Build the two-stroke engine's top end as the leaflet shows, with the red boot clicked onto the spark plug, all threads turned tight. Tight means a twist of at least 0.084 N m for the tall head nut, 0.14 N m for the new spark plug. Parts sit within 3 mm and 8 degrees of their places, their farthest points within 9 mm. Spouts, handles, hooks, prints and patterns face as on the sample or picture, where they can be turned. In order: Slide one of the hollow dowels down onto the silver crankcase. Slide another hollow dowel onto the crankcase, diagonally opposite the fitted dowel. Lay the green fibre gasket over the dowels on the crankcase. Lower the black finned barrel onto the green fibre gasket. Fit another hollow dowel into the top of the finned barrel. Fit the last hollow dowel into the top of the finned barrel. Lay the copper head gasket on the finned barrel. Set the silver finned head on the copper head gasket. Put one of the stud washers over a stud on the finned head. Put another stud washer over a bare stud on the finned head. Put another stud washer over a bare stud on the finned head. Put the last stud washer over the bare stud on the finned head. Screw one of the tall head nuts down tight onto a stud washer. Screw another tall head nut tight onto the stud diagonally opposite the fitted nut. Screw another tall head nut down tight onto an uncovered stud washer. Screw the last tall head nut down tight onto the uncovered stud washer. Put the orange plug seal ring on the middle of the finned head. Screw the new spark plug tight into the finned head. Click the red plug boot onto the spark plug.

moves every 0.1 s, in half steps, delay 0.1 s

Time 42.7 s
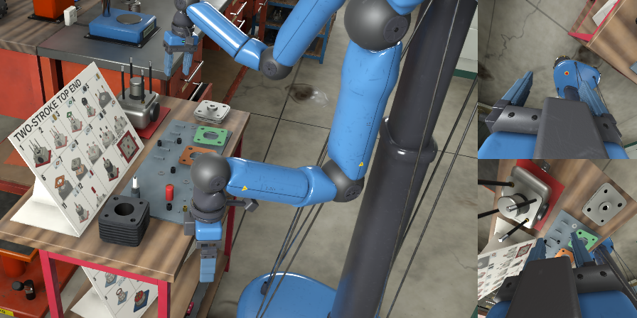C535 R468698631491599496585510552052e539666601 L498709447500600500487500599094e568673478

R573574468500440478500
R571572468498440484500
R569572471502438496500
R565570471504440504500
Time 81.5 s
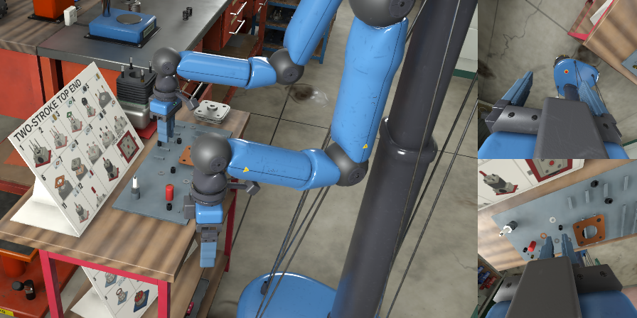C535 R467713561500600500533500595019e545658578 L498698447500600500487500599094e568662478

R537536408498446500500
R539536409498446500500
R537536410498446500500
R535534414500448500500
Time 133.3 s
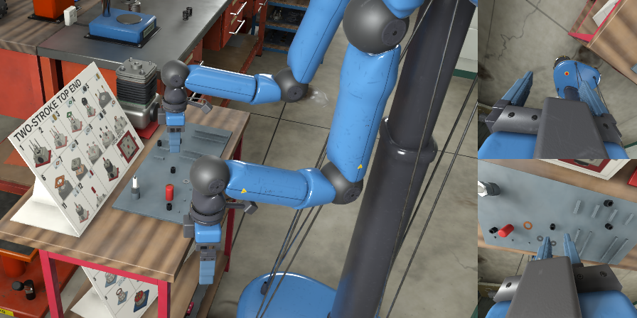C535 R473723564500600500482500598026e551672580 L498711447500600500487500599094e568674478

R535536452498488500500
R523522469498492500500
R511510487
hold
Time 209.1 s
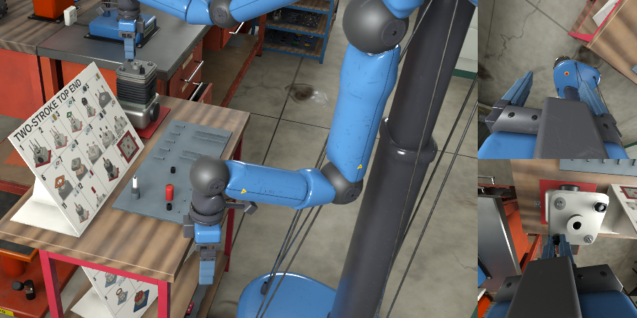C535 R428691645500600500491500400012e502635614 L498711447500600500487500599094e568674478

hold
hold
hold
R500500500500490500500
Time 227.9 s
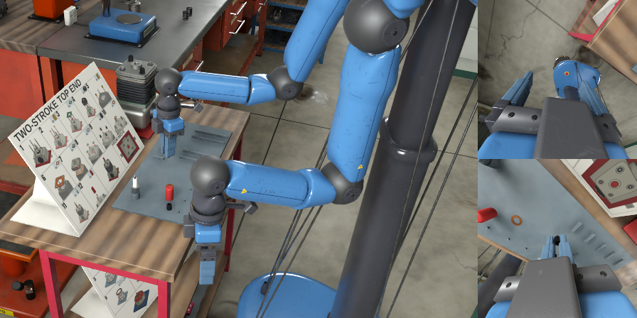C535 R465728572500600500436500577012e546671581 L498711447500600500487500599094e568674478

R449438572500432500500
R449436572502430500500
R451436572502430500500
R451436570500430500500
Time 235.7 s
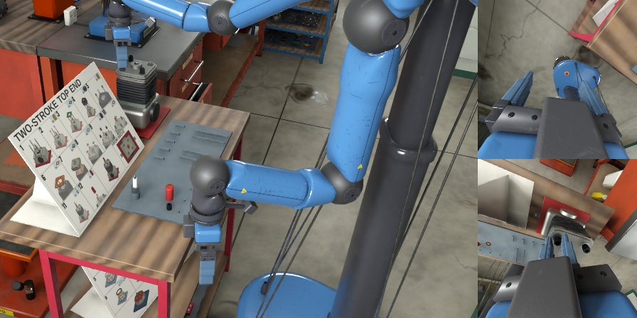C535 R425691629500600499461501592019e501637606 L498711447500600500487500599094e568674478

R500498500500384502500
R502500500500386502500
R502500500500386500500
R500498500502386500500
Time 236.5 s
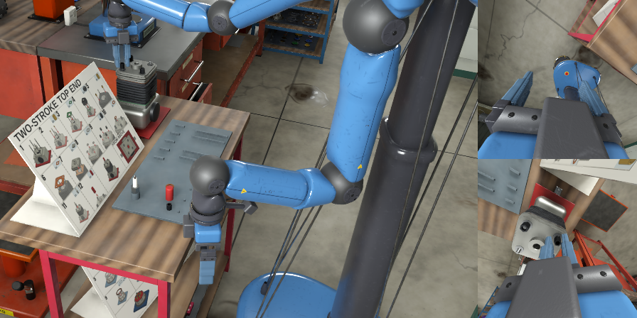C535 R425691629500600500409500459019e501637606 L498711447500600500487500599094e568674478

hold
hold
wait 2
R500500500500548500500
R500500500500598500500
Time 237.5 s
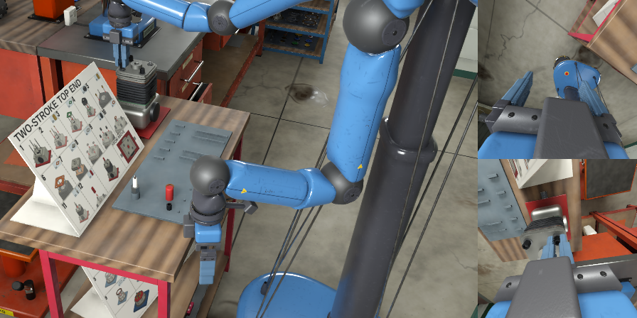C535 R425691629500600500406500535012e501637606 L498711447500600500487500599094e568674478

R500500500500614500500
R500500500500614500500
R500500500498616500500
R500500500498616500500
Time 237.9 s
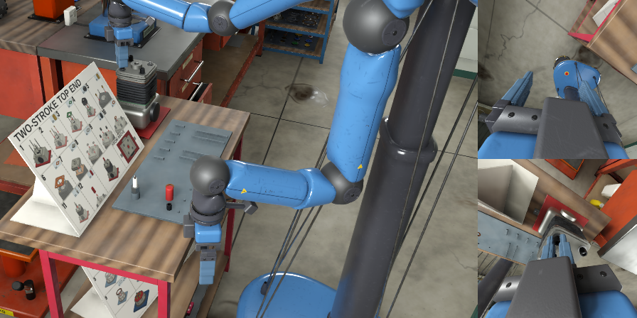C535 R425691629500600500466500594012e501637606 L498711447500600500487500599094e568674478

R500500500500614498500
R500500500500614498500
R500500500500614500500
R500500500500616500500
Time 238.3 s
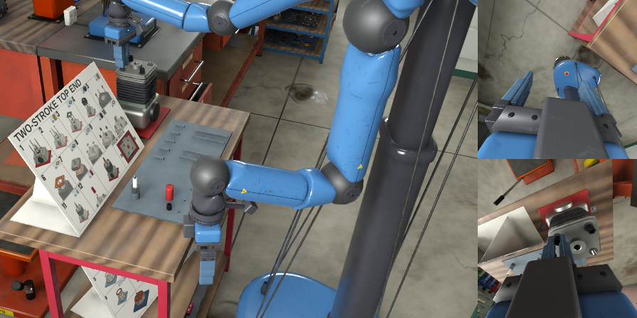C535 R425691629500600500551500586012e501637606 L498711447500600500487500599094e568674478

R500500500500616500500
R500500500500614500500
R500500500500614500500
R500500500500614500500
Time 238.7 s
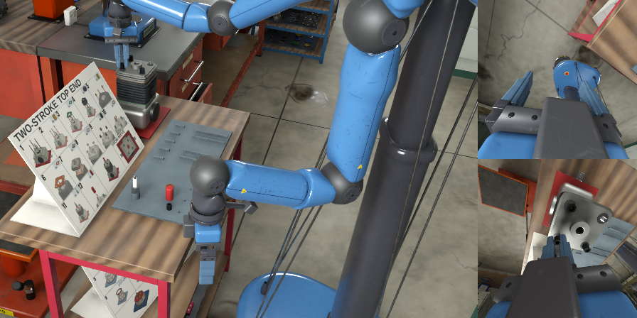C535 R425691629500600500599500516012e501637606 L498711447500600500487500599094e568674478

R500500502500616500500
R500500502498616500500
R500500500500614500500
R500500500500614500500
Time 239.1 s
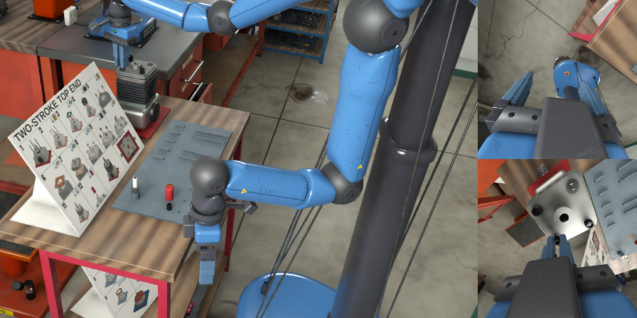C535 R425691629500600499576500435012e501637606 L498711447500600500487500599094e568674478

R500500500500614500500
R502500500500608498510
R502500500500568500507
hold
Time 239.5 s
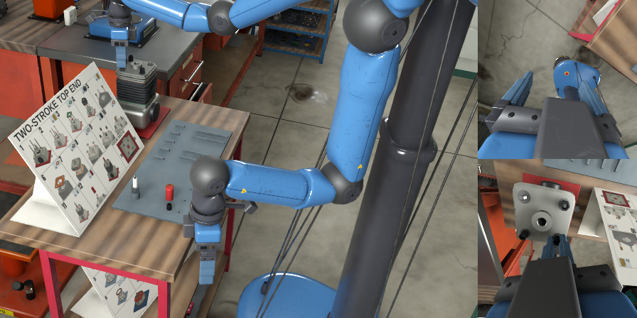C535 R425691629500600500501500400012e501637606 L498711447500600500487500599094e568674478

hold
R500498500500492500500
R500500500500452500500
R500500500500408500500
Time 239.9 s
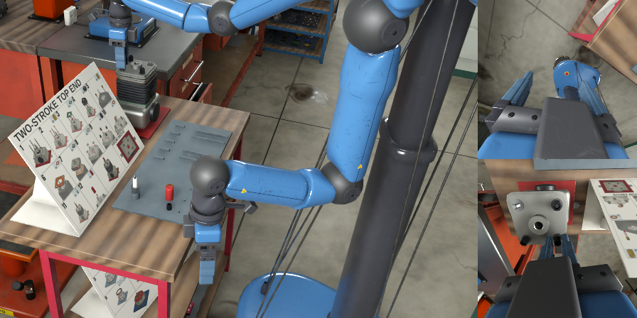C535 R425691629500600500493500400019e501638606 L498711447500600500487500599094e568674478

R500498500500390500500
R500498500500386500500
R500500500500384500500
R500500500500384500500
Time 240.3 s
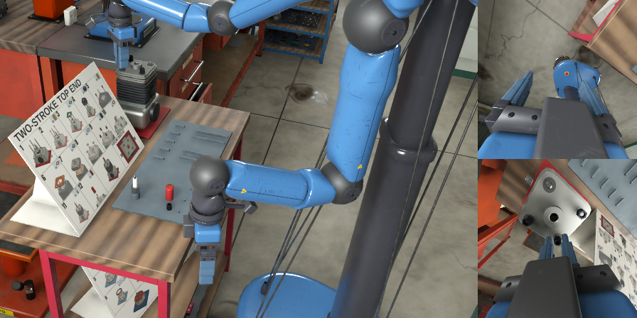C535 R425691629500600500565500424019e501637606 L498711447500600500487500599094e568674478

R500498500500386500500
R500500500500386500500
R502500500500386500500
R502500500500384500500
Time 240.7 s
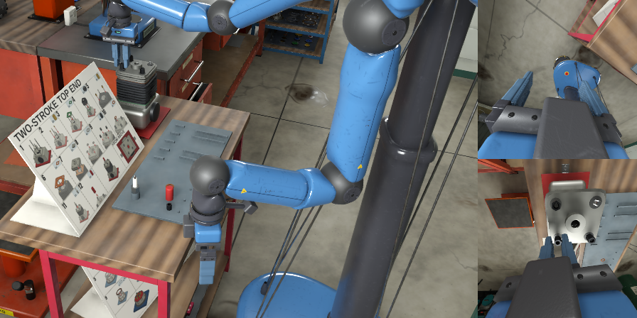C535 R425691629500600500600500501019e501637606 L498711447500600500487500599094e568674478

R500500500500386500500
R500498500500386502500
R500498500500386502500
R502500500500384500500
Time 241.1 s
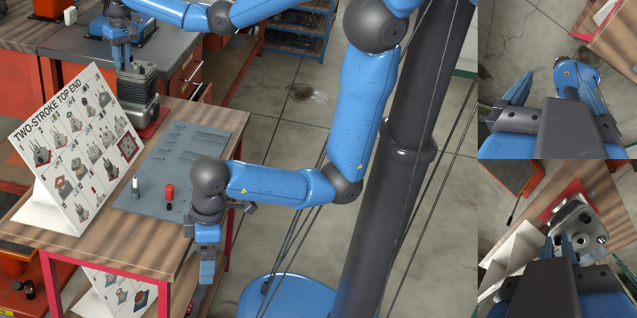C535 R425691629500600500564500577019e501637606 L498711447500600500487500599094e568674478

R500500500500384500500
R500500500500386500500
R500498500500386500500
R500498500500384500500
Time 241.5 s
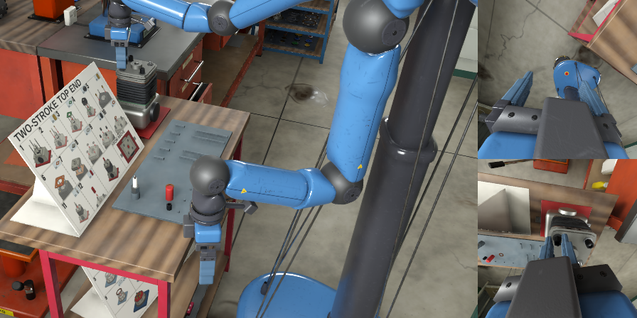C535 R425691629500600499482501598019e501637606 L498711447500600500487500599094e568674478

R500500500500384500500
R502500500500386502500
R502500500500386502500
R500500500500384500500
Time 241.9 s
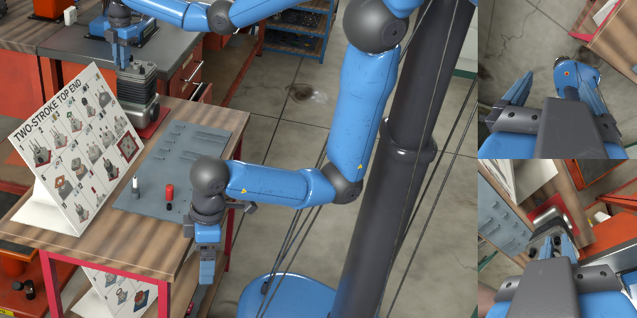C535 R425691629500600499413500550019e501637606 L498711447500600500487500599094e568674478

R500498500502384500500
R500498500500394502481
R500500500500434500500
hold
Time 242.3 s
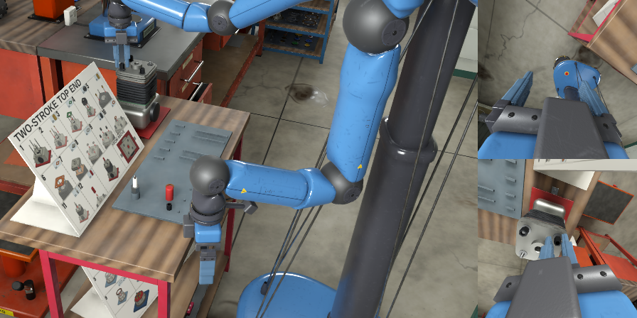C535 R425691629500600499406500467019e501637606 L498711447500600500487500599094e568674478

R500500500500496500500
hold
hold
R500500500500550500500
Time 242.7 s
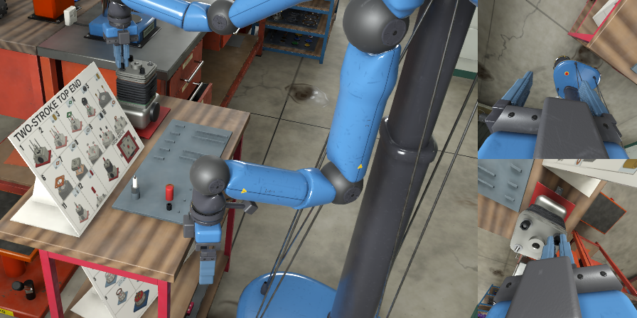C535 R425691629500600500410500457012e501637606 L498711447500600500487500599094e568674478

R500500500500598500500
R500500500500614500500
R500500500500614500500
R500500500500614500500
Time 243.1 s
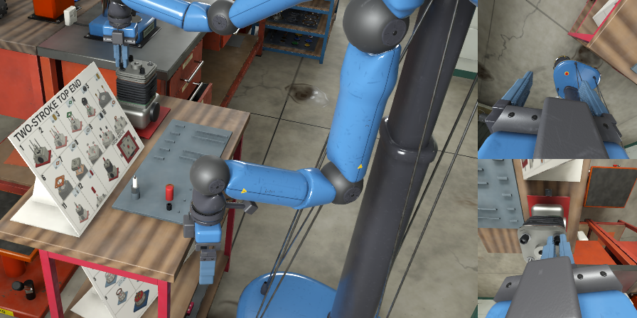C535 R425691629500600500401500514012e501637606 L498711447500600500487500599094e568674478

R500500500500614500500
R500500500500616500500
R500500500500616500500
R500500500500614498500
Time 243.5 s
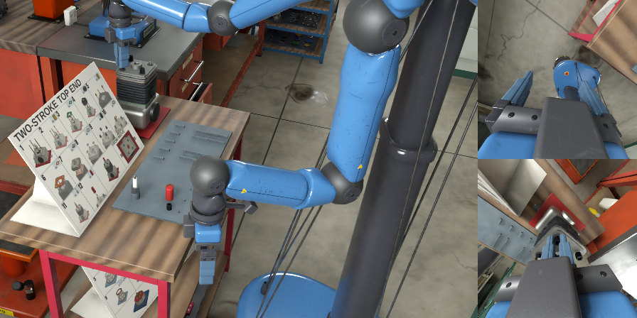C535 R425691629500600500447500585012e501637606 L498711447500600500487500599094e568674478

R500500500500614498500
R500500500500614500500
R500500500500616500500
R500500500500616500500
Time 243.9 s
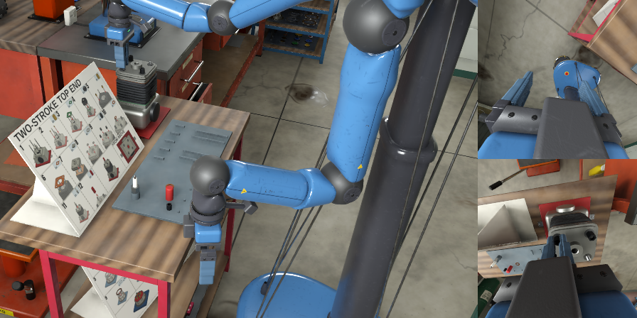C535 R425691629500600500531500595012e501637606 L498711447500600500487500599094e568674478

R500500500500614500500
R500500500500614500500
R500500500500616500500
R500500500500614500500
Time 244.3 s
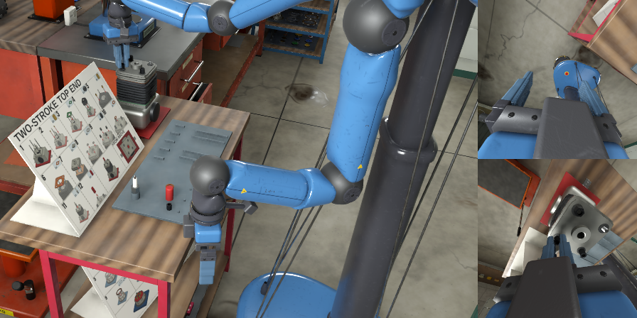C535 R425691629500600500593500537012e501637606 L498711447500600500487500599094e568674478

R500500502500614500500
R500500502500616500500
R500500502500616500500
R500500500498614500500
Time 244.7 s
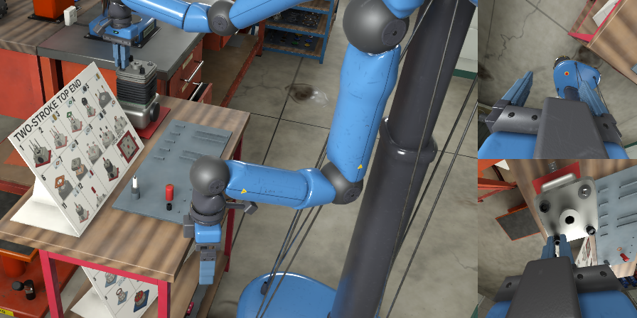C535 R425691629500600500588500453012e501637606 L498711447500600500487500599094e568674478

R500500500498614500500
R502500500500614498500
R502500500500608498510
R502500500500568500507
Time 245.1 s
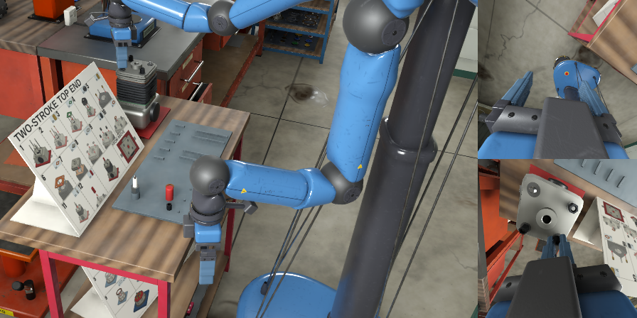C535 R425691629500600500521500402012e501637606 L498711447500600500487500599094e568674478

hold
hold
R502500500500500498500
R500498500
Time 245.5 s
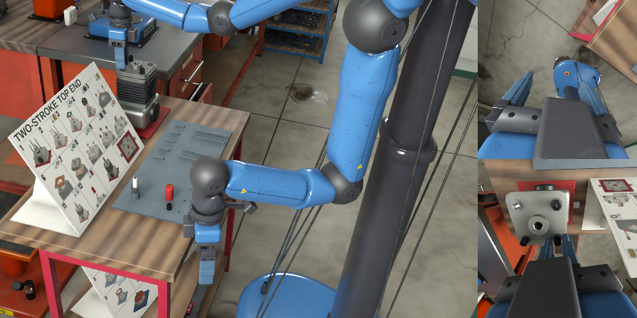C535 R425692629500600500491500400019e501638606 L498711447500600500487500599094e568674478

R498498500500492500500
R500500500500452502500
R500500500500408502500
R502500500500388500500
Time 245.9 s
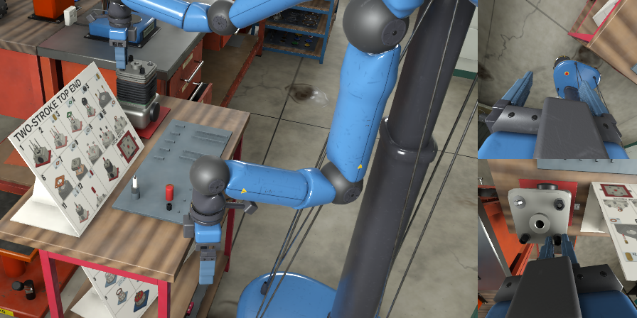C535 R425691629500600500507500400019e501637606 L498711447500600500487500599094e568674478

R500498500500386500500
R500498500500386500500
R500498500500384500500
R500500500500384500500
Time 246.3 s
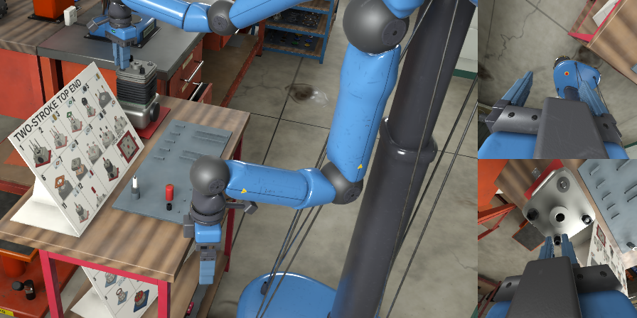C535 R425691629500600500580500440019e501637606 L498711447500600500487500599094e568674478

R500500500500386500500
R500500500500386502500
R502500500500386502500
R502500500500386500500
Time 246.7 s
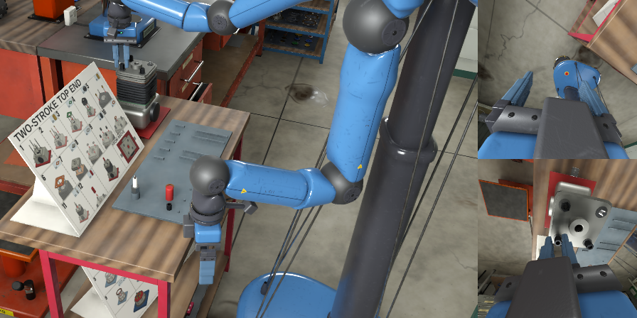C535 R424691629500600500597500522019e501637606 L498711447500600500487500599094e568674478

R500498500500386500500
R500498500500384500500
R500500500500384500500
R500500500500386500500
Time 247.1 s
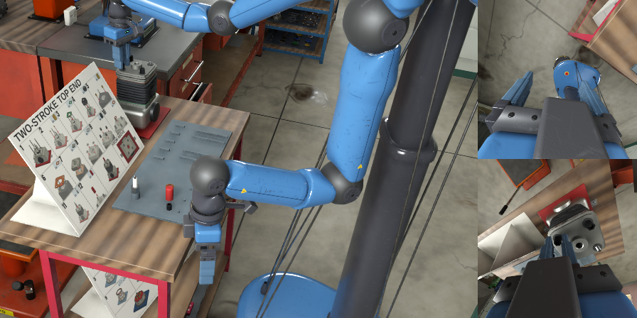C535 R425691629500600499546501589019e501637606 L498711447500600500487500599094e568674478

R500498500500386500500
R502498500500386502500
R502500500500386502500
R500500500500384500500
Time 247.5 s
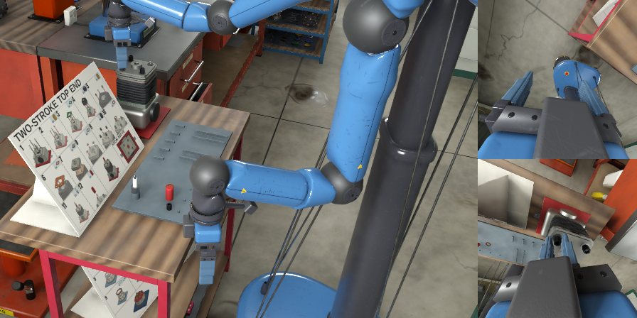C535 R425691629500600499461501592019e501637606 L498711447500600500487500599094e568674478

R498498500500384500500
R500500500500386502500
R502500500500386502500
R502500500502384500500
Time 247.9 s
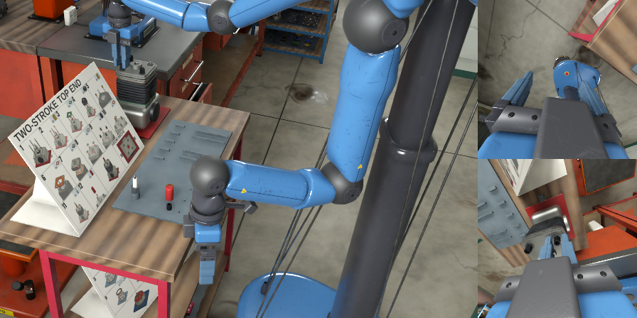C535 R424691629500600499404500530019e501637606 L498711447500600500487500599094e568674478

R500498500502394500481
R500498500500434500500
hold
R500500500500496500500
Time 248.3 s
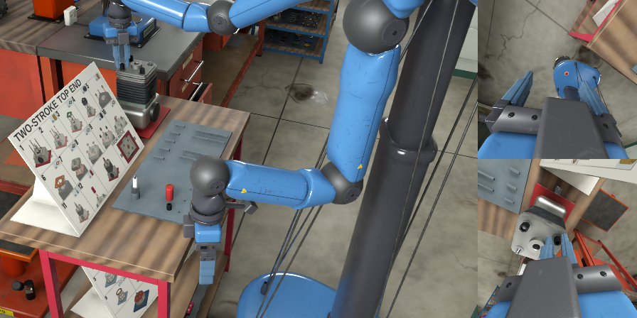C535 R425691629500600500409500459013e501637606 L498711447500600500487500599094e568674478

hold
hold
R500500500500550500500
R500500500500598500500
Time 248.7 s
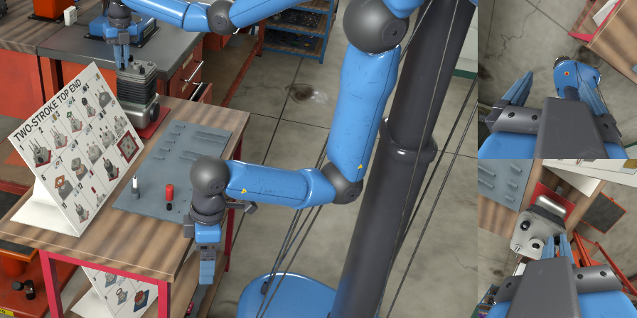C535 R425691629500600500409500458012e501637606 L498711447500600500487500599094e568674478

R500500500500612500500
R500500500500614500500
R500500500500616500500
R500500500500616500500
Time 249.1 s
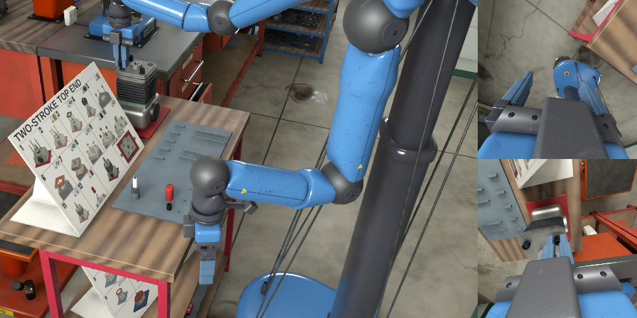C535 R425691629500600500406500535012e501637606 L498711447500600500487500599094e568674478

R500500500500614500500
R500500500500614500500
R500500500500614500500
R500500500500616500500
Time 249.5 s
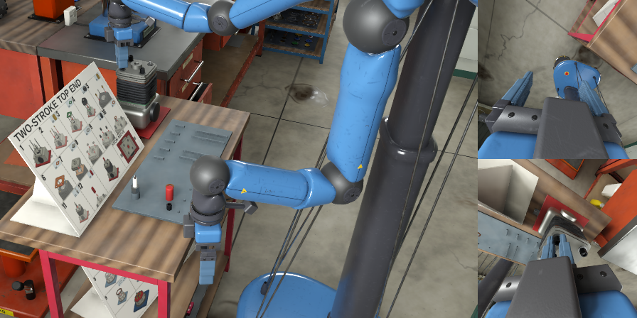C535 R425691629500600500467500594012e501637606 L498711447500600500487500599094e568674478

R500500500498614500500
R500500500498614500500
R500500500500614498500
R500500500500616498500
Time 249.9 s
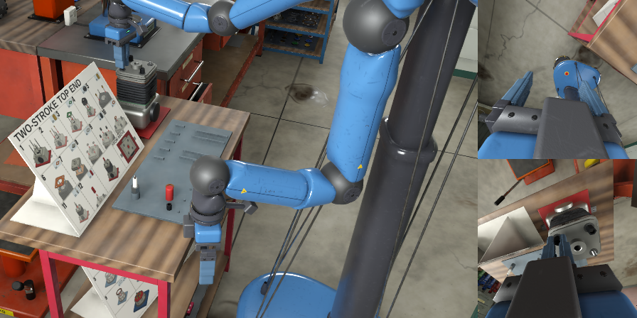C535 R425691629500600500551501586012e501638606 L498711447500600500487500599094e568674478

R500500500500616500500
R500500500500616500500
R500500500500614500500
R500500500500614500500
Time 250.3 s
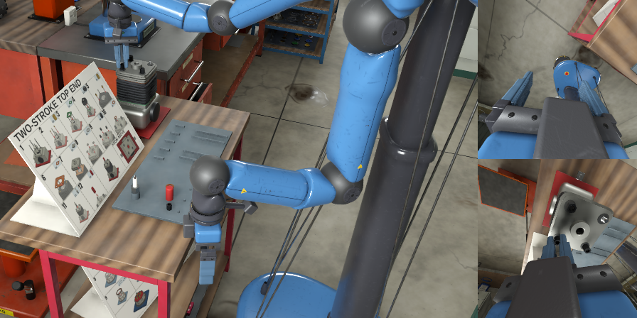C535 R425691629500600500599500516012e501637606 L498711447500600500487500599094e568674478

R500500500500614500500
R500500500500614500500
R500500500500616500500
R500500500500616500500
